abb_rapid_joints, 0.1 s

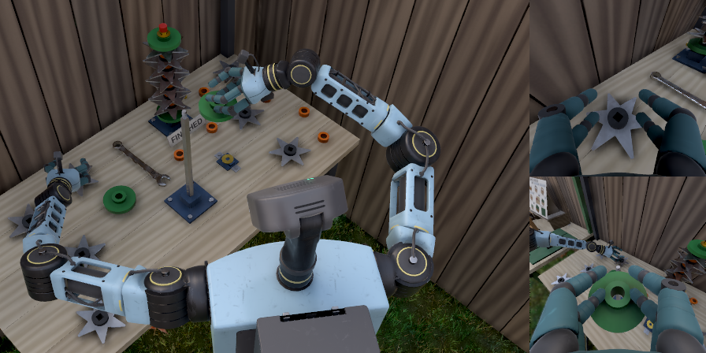R joints 100 24 -72 81 113 -55 72, 537 95 441, 20 84 -50, 97 -24 0, 28, tips 19 -22 131, 19 22 131, -19 24 131, -19 -24 131. L joints 63 68 -88 67 123 -6 55, 655 499 80, 86 -5 -50, -6 -100 0, 54, tips 19 35 131, 19 -35 131, -19 -35 131, -19 34 131. Torso joints 588. Base. Camera -456 191 1429, 60 -14 -79, -15 -99 5
T_ROB_R: MoveAbsJ [100.2,23.5,-72.2,81.2,113.3,-54.8,72.0], vmax, fine, tool0;
T_ROB_R: g_MoveTo 27.7;
T_ROB_R: Set_thumb [18.6,-22.1,131.1];
T_ROB_R: Set_index [18.6,21.8,131.1];
T_ROB_R: Set_middle [-18.6,23.7,131.4];
T_ROB_R: Set_ring [-18.6,-24.1,131.5];
T_ROB_L: MoveAbsJ [63.3,67.7,-87.7,67.2,123.0,-6.5,54.5], vmax, fine, tool0;
T_ROB_L: g_MoveTo 53.9;
T_ROB_L: Set_thumb [18.6,35.3,130.9];
T_ROB_L: Set_index [18.6,-34.8,131.0];
T_ROB_L: Set_middle [-18.6,-34.8,131.0];
T_ROB_L: Set_ring [-18.6,34.5,131.0];
Set_torso [588.4];
Set_base [0.0,0.0,0.0];

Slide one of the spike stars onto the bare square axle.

T_ROB_R: MoveAbsJ [100.5,21.1,-72.5,78.9,112.9,-54.6,72.0], vmax, fine, tool0;
T_ROB_R: g_MoveTo 28.1;
T_ROB_R: Set_thumb [18.6,-22.1,131.4];
T_ROB_R: Set_index [18.6,21.7,131.1];
T_ROB_R: Set_middle [-18.6,1.7,123.9];
T_ROB_R: Set_ring [-18.6,-2.1,123.5];
T_ROB_L: MoveAbsJ [60.2,65.5,-83.8,64.3,124.5,-7.3,51.3], vmax, fine, tool0;
T_ROB_L: g_MoveTo 54.1;
T_ROB_L: Set_thumb [18.6,35.5,130.9];
T_ROB_L: Set_index [18.6,-34.8,131.1];
T_ROB_L: Set_middle [-18.6,-34.8,131.1];
T_ROB_L: Set_ring [-18.6,34.9,131.1];
Set_base [0.0,-0.1,0.0];
